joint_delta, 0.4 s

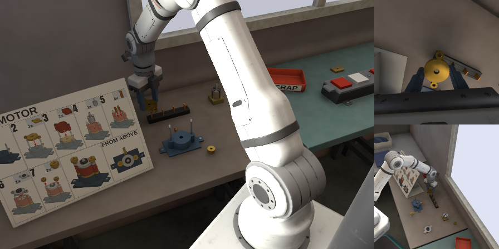R joints 16 37 98 0 46 -18, 600 -154 89, 0 0 -100, 5 -100 0, 52. Torso joints 496. Camera -44 389 698, 50 -57 -65, -77 -64 -3

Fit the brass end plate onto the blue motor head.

R521361677501466141490
